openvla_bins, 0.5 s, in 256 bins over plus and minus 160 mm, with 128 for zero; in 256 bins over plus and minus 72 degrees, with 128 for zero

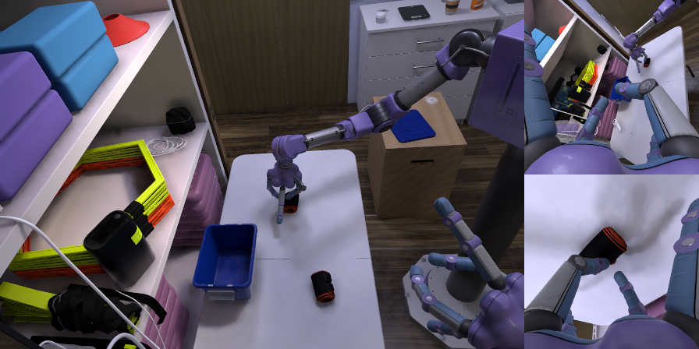R 90 89 1454, 2 70 72, -99 -10 12, 19, tips 0 -19 179, 144 0 160, 0 20 179, -146 0 158. L 294 165 616, -49 -35 80, 85 -40 35, 24, tips 0 22 179, 146 0 157, 0 -22 179, -146 0 158. Camera 1140, -15 -71 -69

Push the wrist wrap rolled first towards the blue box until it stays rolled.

123 128 130 128 128 128 26 128 127 128 128 128 128 128 128 128 128 128 128 128 128 128 128 128 128 32 128 128 128 128 128 128 128 128 128 128 128 128
